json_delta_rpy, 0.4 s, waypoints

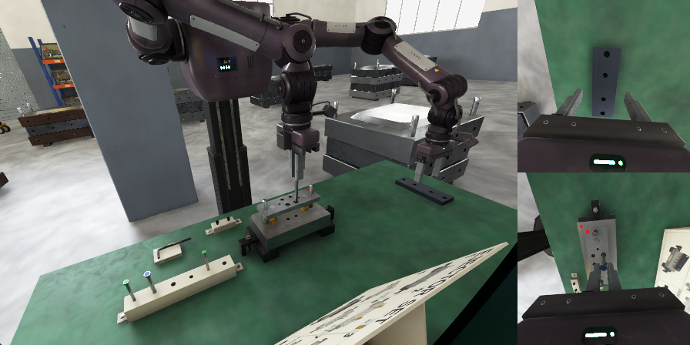R 457 9 203, 0 0 -100, 100 0 0, 11. L 496 515 66, 0 0 -100, -5 -100 0, 78. Base. Camera 901 -290 481, -82 36 -45, 44 90 -7

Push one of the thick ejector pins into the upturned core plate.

{"right": {"position": {"x": -0.4, "y": -1.0, "z": -20.0}, "rotation": {"roll": 0.0, "pitch": -0.1, "yaw": 0.0}, "grip": 0.00}, "left": {"position": {"x": -0.2, "y": 0.0, "z": 0.0}}, "base": {"forward": -0.1, "left": 0.1, "turn_left": 0.0}}
